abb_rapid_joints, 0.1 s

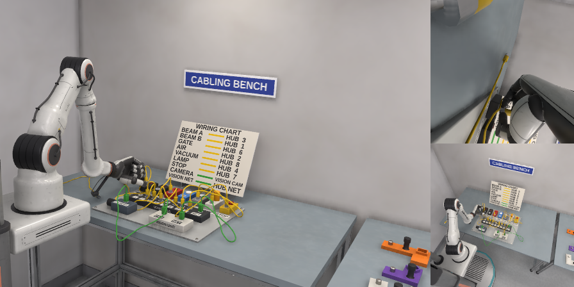R joints -19 40 130 54 -76 -59, 661 25 45, 58 -72 -39, 79 62 3, 0, tips 21 51 153, 26 80 156, 9 64 90, -14 61 80, -31 59 72. Torso joints 573. Base. Camera -796 -1127 671, 85 48 -22, 50 -87 6
MoveAbsJ [-18.6,39.7,129.6,54.1,-75.5,-59.1], vmax, fine, tool0;
g_MoveTo 0.0;
Set_thumb [20.6,51.0,153.3];
Set_index [25.8,80.3,156.2];
Set_middle [9.3,63.9,89.6];
Set_ring [-14.2,61.1,79.7];
Set_little [-31.0,59.3,72.4];
Set_torso [572.6];
Set_base [0.0,0.0,0.0];

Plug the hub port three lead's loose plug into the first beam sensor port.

MoveAbsJ [-18.8,40.5,129.5,54.5,-76.0,-58.8], vmax, fine, tool0;
Set_thumb [27.8,72.7,142.3];
Set_index [30.7,59.0,143.4];
Set_middle [9.3,63.2,90.1];
Set_ring [-14.4,60.7,79.8];
Set_little [-30.4,59.3,72.5];
Set_base [-0.1,-0.1,0.0];
